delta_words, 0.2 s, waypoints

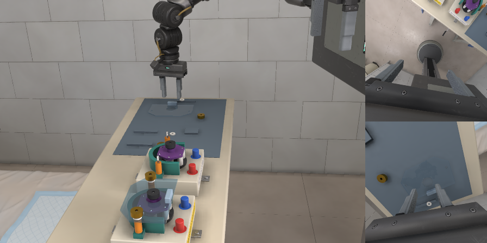R -64 562 1455, 0 100 0, -94 0 34, 46. L 283 221 853, 0 100 0, -18 0 98, 110. Base. Camera 623, -2 42 91, 100 4 0

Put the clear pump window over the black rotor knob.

R down 3 away 24 ccw 9 L right 0 B500500500
